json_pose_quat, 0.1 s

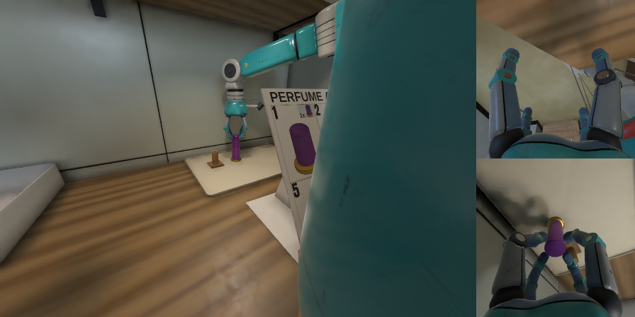R 431 -587 107, 0 -1 -100, 23 97 -1, 38, tips 0 -26 123, 25 0 123, 0 25 123, -25 0 123. L 335 105 165, 0 0 -100, 0 -100 0, 126, tips 0 73 123, 73 0 123, 0 -73 123, -73 0 123. Base. Head -60 23. Camera 123 -80 260, 47 -79 -39, -86 -51 0
{"right": {"position": [0.431, -0.587, 0.107], "rotation": [0.003, 0.116, 0.993, -0.006], "gripper": 0.038, "thumb": [0.000, -0.026, 0.123], "index": [0.025, 0.000, 0.123], "middle": [0.000, 0.025, 0.123], "ring": [-0.025, 0.000, 0.123]}, "left": {"position": [0.335, 0.105, 0.165], "rotation": [0.001, -1.000, -0.001, 0.000], "gripper": 0.126, "thumb": [0.000, 0.073, 0.123], "index": [0.073, 0.000, 0.123], "middle": [0.000, -0.073, 0.123], "ring": [-0.073, 0.000, 0.123]}, "base": [0.000, 0.000, 0.000], "head": [-1.040, 0.399]}

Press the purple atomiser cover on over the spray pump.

{"right": {"gripper": 0.042, "thumb": [0.000, -0.027, 0.123], "index": [0.027, 0.000, 0.123], "middle": [0.000, 0.028, 0.123], "ring": [-0.027, 0.000, 0.123]}, "head": [-1.038, 0.400]}
